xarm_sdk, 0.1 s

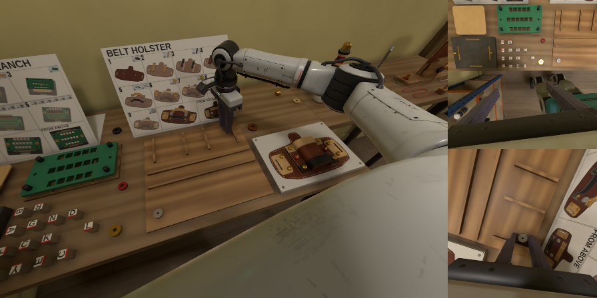R 558 -238 20, 0 0 -100, 100 6 0, 35. L 300 309 314, 0 0 -100, 0 -100 0, 128. Base. Head -25 52. Camera 138 -32 473, 56 -26 -79, -43 -90 0
right.set_servo_cartesian([558.1, -238.0, 19.7, -179.9, 0.0, 93.7])
right.set_gripper_position(231)
left.set_servo_cartesian([300.0, 309.4, 314.3, 180.0, -0.1, 0.1])
left.set_gripper_position(850)
base.move(0.0, 0.0, 0.0)
head.move(-25.4, 51.9)

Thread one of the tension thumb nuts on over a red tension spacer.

right.set_servo_cartesian([559.2, -238.2, 19.3, -180.0, 0.0, 93.6])
left.set_servo_cartesian([299.9, 309.4, 314.3, 180.0, -0.1, 0.1])
base.move(0.1, 0.0, 0.0)
head.move(-25.2, 51.8)
